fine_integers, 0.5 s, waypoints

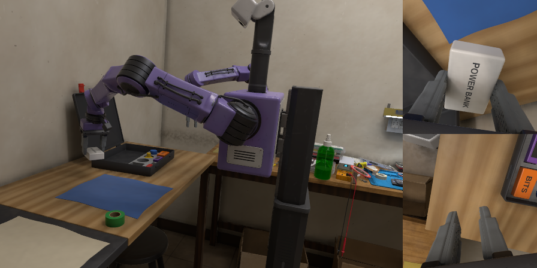R 370 -270 981, 0 0 -100, 90 43 -1, 26. L 633 108 904, 17 -12 -98, 60 80 0, 55. Base. Camera -71 1024 1226, 28 -94 -21, -95 -30 7
36960,-27017,98134,-16711,-26583,98,2629,63348,10751,90432,9260,27918,-931,5544,0,0,0

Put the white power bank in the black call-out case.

36977,-27017,98140,-16714,-26587,92,2629,55434,-13,90140,18213,23441,-1940,4531,4,1,0
